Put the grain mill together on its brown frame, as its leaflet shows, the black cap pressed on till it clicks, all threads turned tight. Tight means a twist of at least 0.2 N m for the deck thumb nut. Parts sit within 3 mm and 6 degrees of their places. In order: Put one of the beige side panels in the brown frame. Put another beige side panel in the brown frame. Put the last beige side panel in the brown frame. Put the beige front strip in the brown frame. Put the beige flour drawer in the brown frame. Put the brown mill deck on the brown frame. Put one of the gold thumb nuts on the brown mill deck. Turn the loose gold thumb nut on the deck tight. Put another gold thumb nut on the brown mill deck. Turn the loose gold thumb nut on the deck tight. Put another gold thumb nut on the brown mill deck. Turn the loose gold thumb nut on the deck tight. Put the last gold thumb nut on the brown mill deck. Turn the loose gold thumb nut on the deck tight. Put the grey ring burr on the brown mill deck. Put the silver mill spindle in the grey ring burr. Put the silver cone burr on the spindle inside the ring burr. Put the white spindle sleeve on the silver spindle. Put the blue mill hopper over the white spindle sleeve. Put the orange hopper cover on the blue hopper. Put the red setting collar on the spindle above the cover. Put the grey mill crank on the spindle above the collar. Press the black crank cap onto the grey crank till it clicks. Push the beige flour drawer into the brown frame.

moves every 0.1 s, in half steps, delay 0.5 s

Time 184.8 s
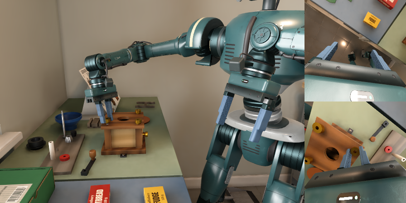C516 R457579457516597483429500430025e486520531 L548555378471595488462500593101e613508328

R498502501498592501500
R498502501500590500500
R498502501500590500500
R498502501500592500500
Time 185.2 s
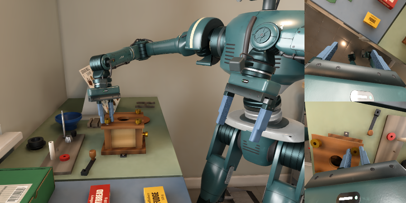C516 R457579457507597478405500470025e488516535 L548555378471595488462500593101e613508328

R498502501500592500500
R498500501500592500500
R498500501500592500500
R498500501500592500500
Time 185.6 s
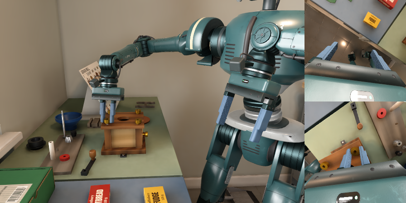C516 R457579457492597478406500535025e490514537 L548555378471595488462500592101e613508328

R498500501500592500500
R498500501498590501500e485528466
R498500501500590503500
R498500501500592500500
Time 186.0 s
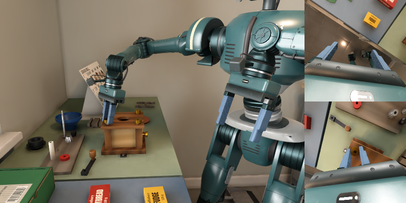C516 R457579457480597488448500586025e488518534 L548555378471595488462500592101e613508328

R500500500498592501500
R500498500498590501500
R500498500498590501500
R500494500498590501500
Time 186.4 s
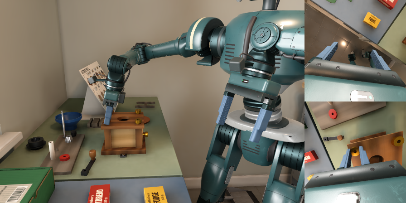C516 R457579457477597503512500599025e485525528 L548555378471595488462500592101e613508328

R499492498498590501500
R499490498498584501500e493508478
R499488498500554503500
hold
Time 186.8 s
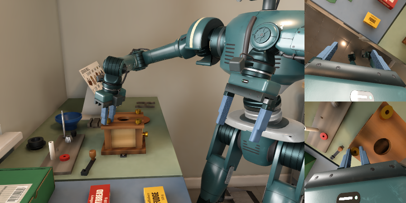C516 R457579457485597518577500564025e483531520 L548555378471595488462500592101e613508328

hold
hold
R499490498498452501510
R499490498498404501507
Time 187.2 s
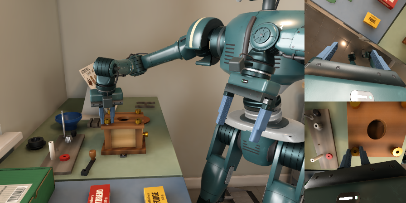C516 R457579457497597522599500516025e481534516 L547555378471595488462500593101e613508328

R499490498496382498500
R503502500495380494500
R501506502496380491500
R501506502497380490500
